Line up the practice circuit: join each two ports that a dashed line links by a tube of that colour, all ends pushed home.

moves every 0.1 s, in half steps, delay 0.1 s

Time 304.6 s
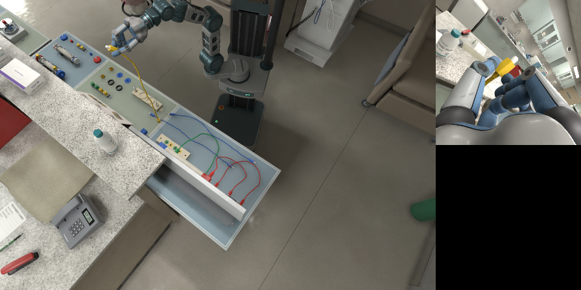C566 R383689447422516439437487577010t500467667i483500625m500496645r523500595e482719522

R527600485518490481500
R549594479518486481500
R564586472519482482500
R573580470519480482500
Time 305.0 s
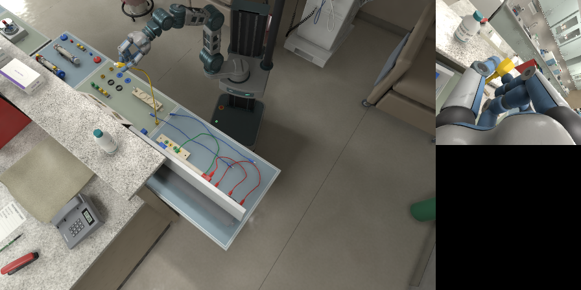C566 R387710444429532437431487571010t500467667i483500625m500496645r523500595e485719525

R577576468517478484500
R577572468516478485500
R579572467515478483500
R577570465515480483500
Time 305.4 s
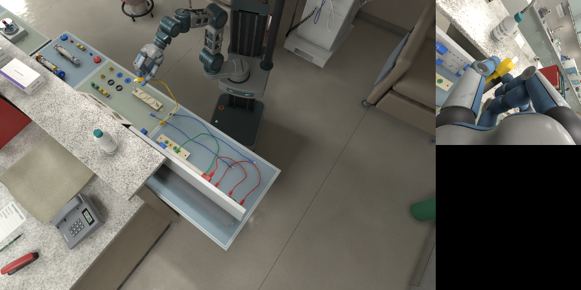C566 R403726438443547433420487559010t500467667i483500625m500496645r523500595e489720529

R577570463515480483500
R575570457515480483500
R575570454515482483500
R572570451512482483500
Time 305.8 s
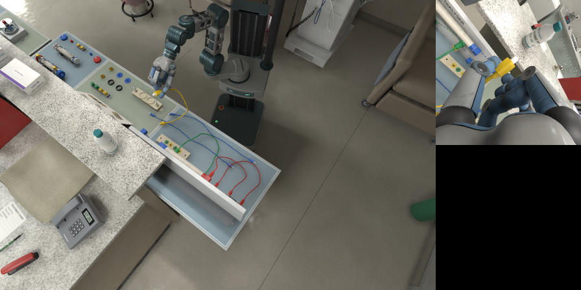C566 R419741430458559431412491546010t500467667i483500625m500496645r523500595e490721529

R572568445510484485500
R571566447510484485500
R572566445512486483500
R571568447513488485500
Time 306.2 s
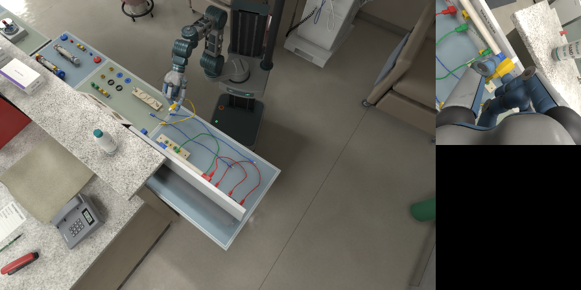C566 R435756419473568432406497534010t500467667i483500625m500496645r523500595e488720525

R569568445512490486500
R568572444512492486500
R564574445512496486500
R554580444512500489500
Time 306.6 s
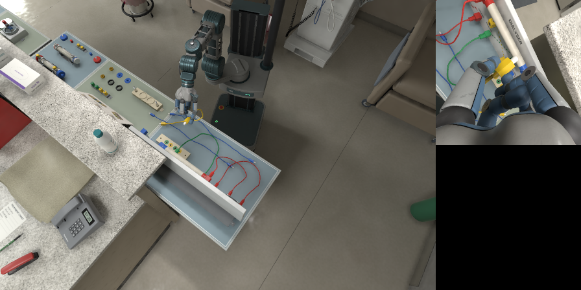C566 R450771408486576437404505528010t500467667i483500625m500496645r523500595e485720516

R544584442512506489500
R533588442513510490500
R527592441512514492500
R526592440509516495500
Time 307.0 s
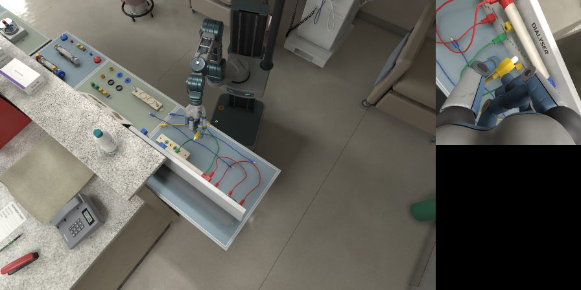C566 R459788396490583445406510531010t500467667i483500625m500496645r523500595e484719501

R527590441509516497500
R527584439506512500500
R527576439503508500500
R526564446
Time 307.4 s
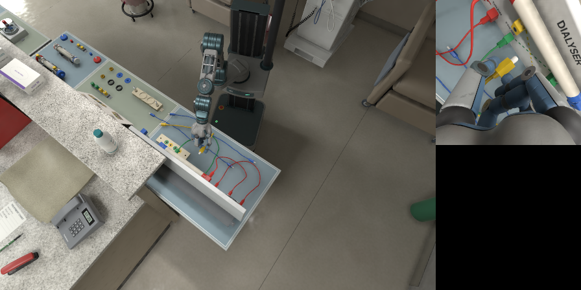C566 R465808384487587452410510542010t500467667i483500625m500496645r523500595e486722481

R521550455
R515536466e498520460
R511524473e498516472
R505512487
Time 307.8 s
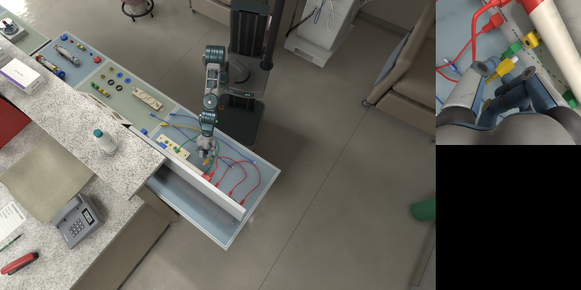C566 R470819374486587453410509543010t500467667i483500625m500496645r523500595e487726467

hold
R500500500
hold
hold
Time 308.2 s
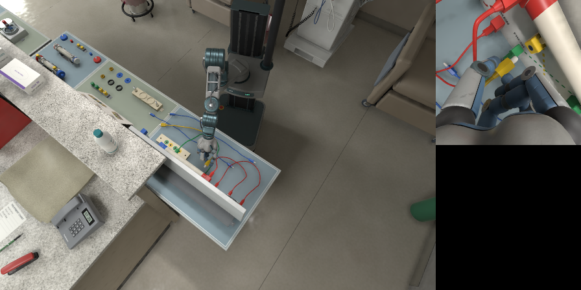C566 R471821373486587452410510543010t500467667i483500625m500496645r523500595e487727465

hold
hold
R495500494
R488500487501500499500
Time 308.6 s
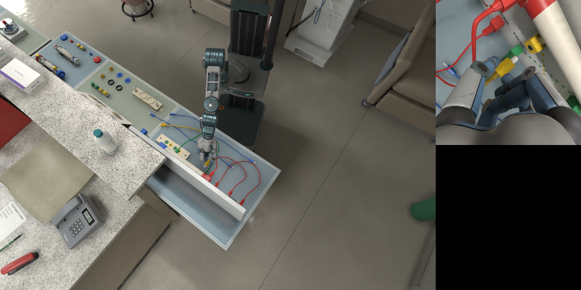C566 R470821373486587452410510543010t500467667i483500625m500496645r523500595e487728465

R485500484502500496500
R483500485
R485500484500500497500
R485500484
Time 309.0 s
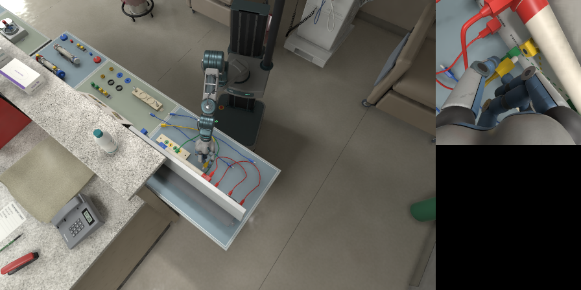C566 R468821370488587453410511543010t500467667i483500625m500496645r523500595e485729463

R486500485501500499500
R490500487
R493500490
R495500491
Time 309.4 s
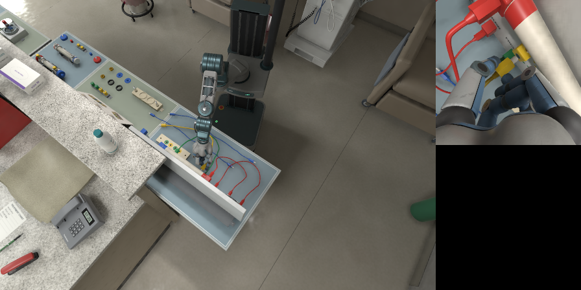C566 R465821367489588453411511543010t500467667i483500625m500496645r523500595e484731460

hold
hold
hold
R497498497
R495498494
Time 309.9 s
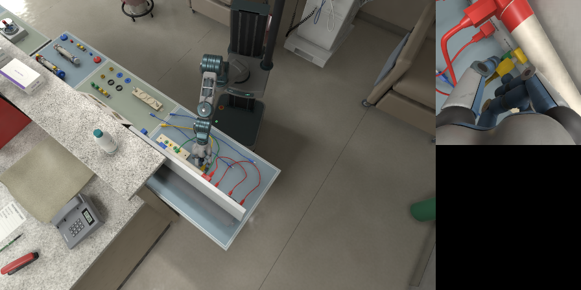C566 R464821366489588453410511543010t500467667i483500625m500496645r523500595e484731459

R492500491
R490500490
hold
hold
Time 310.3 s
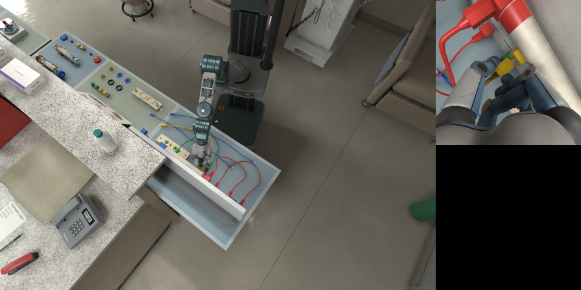C566 R464821365489588454410511543010t500467667i483500625m500496645r523500595e483732459

hold
hold
hold
Rt500487498m500516509
Rt500488497m500514507
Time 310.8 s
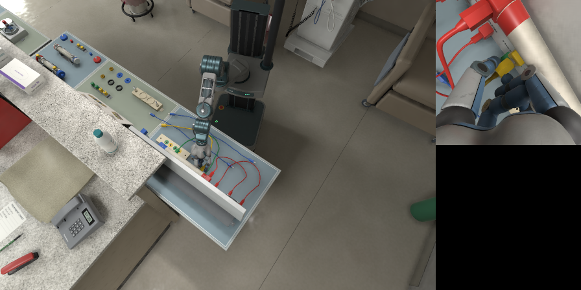C566 R464821364489588453410511543010t500467667i483500625m500496645r523500595e483732458

R494500497500502500500t500488497m500515508
Rt500489495m500515506
Rt500496496i496500495m500515505
Rt500503496m500515504
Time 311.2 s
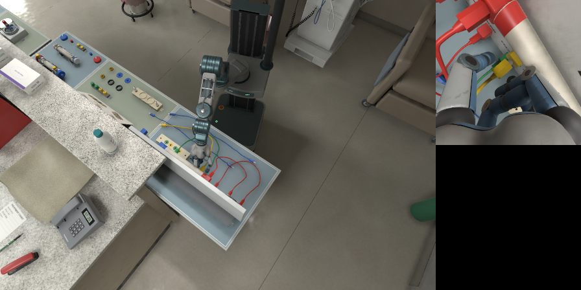C566 R463821364488588453411511543038t500454663i483500625m500511653r523500595e483732458

Rt500507497m500511503
R500502500t500507498
Ri497500496
Rt500503499m500501500
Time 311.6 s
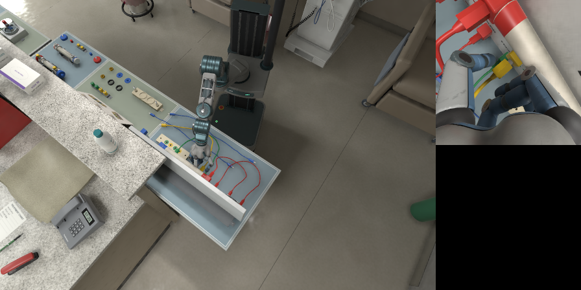C566 R463821364488588453411511543048t500458659i483500625m500525657r523500595e483732458

hold
hold
R508500512
R518498522500502500500
R526496516496512498500
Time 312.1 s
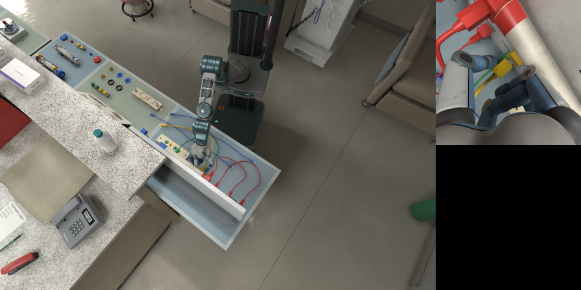C566 R463821365488588454411511544046t500461658i484500625m500526657r523500596e483732459

R531498507494522497500
R528500498496526498500
R523500495494524500500
R513498496497516500500
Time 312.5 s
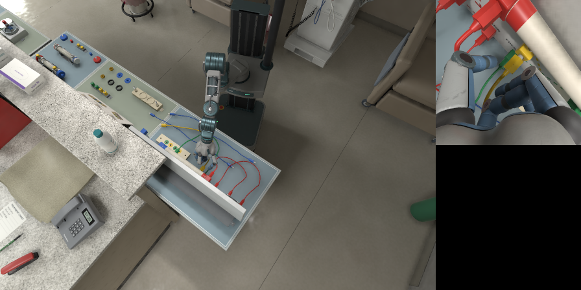C566 R469821367483586453417514554046t500461658i484500625m500526657r523500596e488729461

hold
R499500499
hold
hold
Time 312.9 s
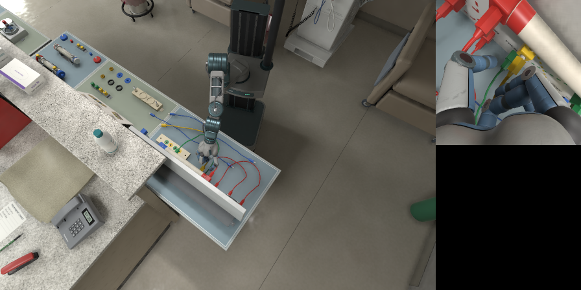C566 R470820366480586453421515560046t500461658i484500625m500526657r523500596e490729460

Rt500515502m500491501
Rt500512504
Rt500514503m500491501
Rt500519497m500490499
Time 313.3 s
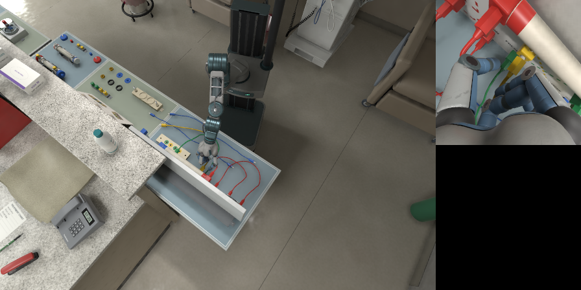C566 R470820366480586453421515560031t500470660i484500625m500521658r523500596e491729460

Rt500519496m500489498
Rt500514496
Rm500492498
Rt500507497m500488496
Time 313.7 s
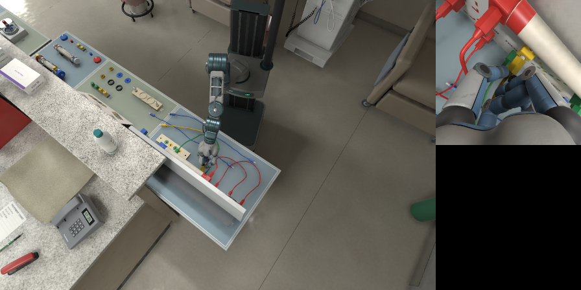C566 R470820366480586453421515560004t500489658i484500625m500512658r523500596e490729460

Rt500510495m500485493
Rt500512493m500482490
Rt500515491m500482489
Rt500518489
Rt500520487m500482489
Rt500492497m500506500
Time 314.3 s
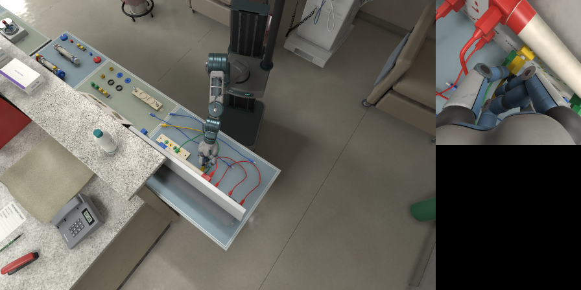C566 R470820366480586453421515560002t500489658i484500625m500511658r523500596e490729460

Rt500488498m500509500
Rt500488498
Rt500488501m500509500
Rt500498502m500504500
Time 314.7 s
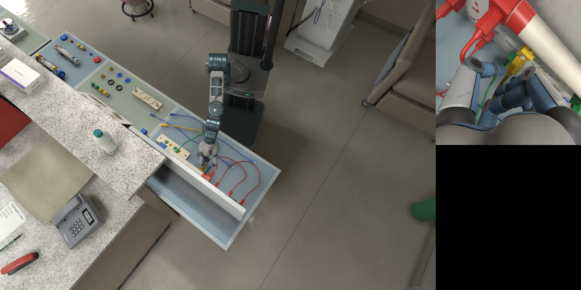C566 R470820366480586453421515560021t500478655i484500625m500518658r523500596e491729460

Rt500502503m500501500
Rt500504502
Rt500503500
hold
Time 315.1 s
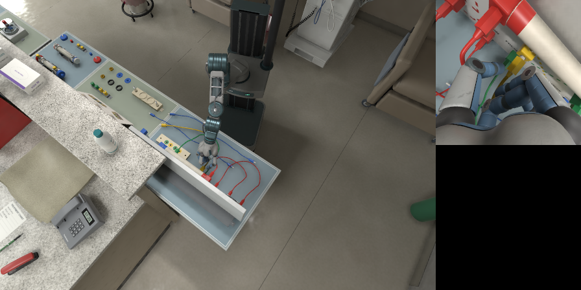C566 R470820366480586453421515560022t500479658i484500625m500520658r523500596e490729460

hold
R500504500
R501508499
hold
hold
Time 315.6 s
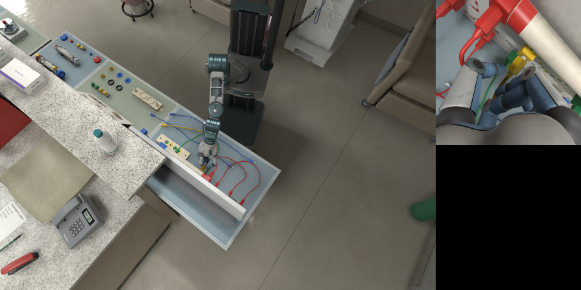C566 R470821366480586453421515560021t500480657i484500625m500520658r523500596e491730459

hold
Rt500511500m500491500
Rt500512499m500490499
Rm500489499
Rt500505499m500493498
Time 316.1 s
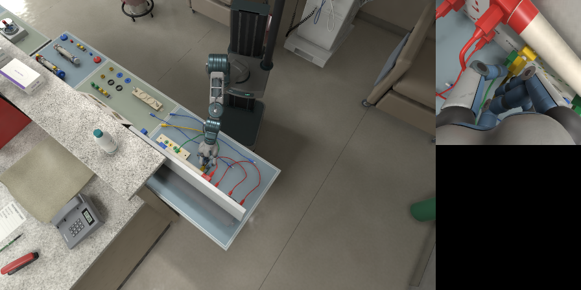C566 R470821366480586453421515560008t500487658i484500625m500515658r523500596e491730459

Rt500506498m500488496
Rt500510497m500484493
R500500500t500512495m500483492
Rt500515493m500481489
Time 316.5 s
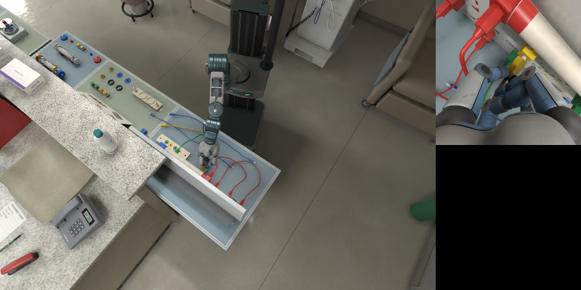C566 R471821366480586453421515560004t500489659i484500625m500512659r523500596e491730459

Rt500517490
Rt500518487
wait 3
R496498496
R490496490
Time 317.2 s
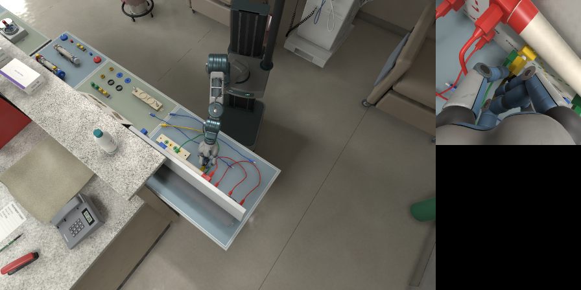C566 R470821366480586453421515560004t500489658i484500625m500512658r523500596e491730459

R488494487
R486492485
R483490485t500504499m500494497
R482490484t500507498m500490495
